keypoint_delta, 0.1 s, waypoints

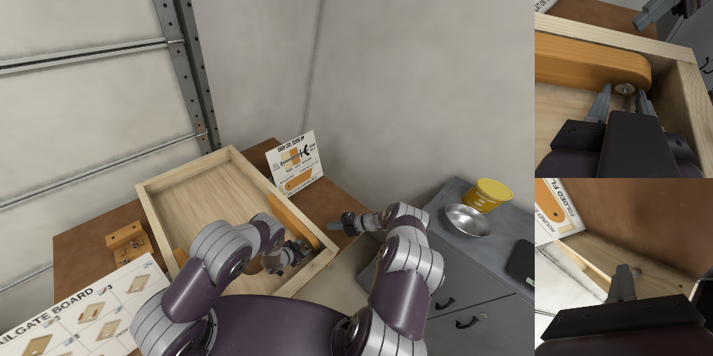R 290 830 473, -72 64 26, 42 71 -57, 0. L 165 874 393, 68 53 50, 60 -1 -80, 46. Base. Camera 927, 0 73 69, 100 0 0

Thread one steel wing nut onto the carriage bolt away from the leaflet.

R505492501501499501501499501 L488494492502499494498499502 B500500500
